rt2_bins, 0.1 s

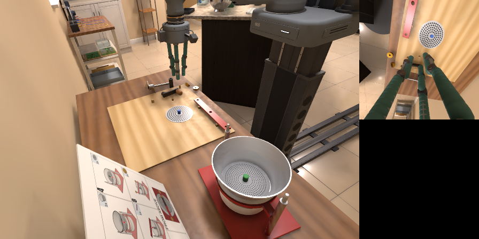R 475 -113 159, 4 1 -100, 50 87 3, 33. Camera 785 586 533, -30 -71 -63, -89 44 -7

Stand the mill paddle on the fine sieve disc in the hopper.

0 126 110 124 129 127 121 189
